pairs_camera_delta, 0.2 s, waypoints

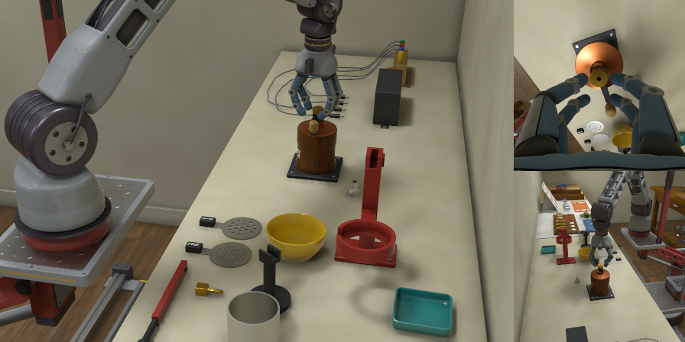R 136 -145 1621, 0 88 47, 88 22 -41, 31, tips 18 -23 146, 18 24 146, -18 23 146, -18 -23 146. Camera 1619, 0 -88 -47

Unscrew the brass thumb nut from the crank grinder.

position x=-6 y=-3 z=+6 rotation rx=+0.1 ry=+26.7 rz=+14.1 thumb thumb_x=+0 thumb_y=-1 thumb_z=+0 index index_x=+0 index_y=+0 index_z=+0 middle middle_x=+0 middle_y=+0 middle_z=+0 ring ring_x=+0 ring_y=+0 ring_z=+0
